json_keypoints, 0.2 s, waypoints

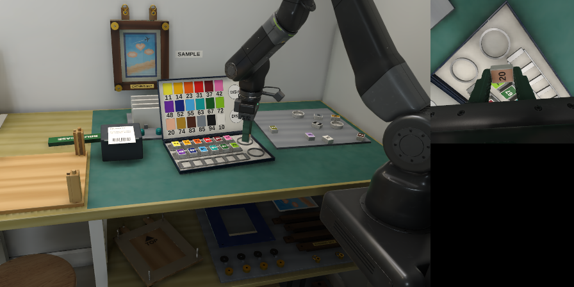R 521 202 869, 0 0 -100, -88 48 -1, 33. Base. Camera -512 598 1382, 86 -25 -45, -25 -97 5
{"arm": {"points": [520.3, 202.8, 989.4, 544.0, 189.7, 869.6, 497.7, 214.9, 869.3]}, "base": [0.0, 0.0, 0.000]}

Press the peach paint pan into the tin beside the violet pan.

{"arm": {"points": [506.6, 260.3, 989.1, 516.3, 256.9, 869.1, 496.9, 263.4, 869.1]}, "base": [0.0, 0.2, 0.000]}
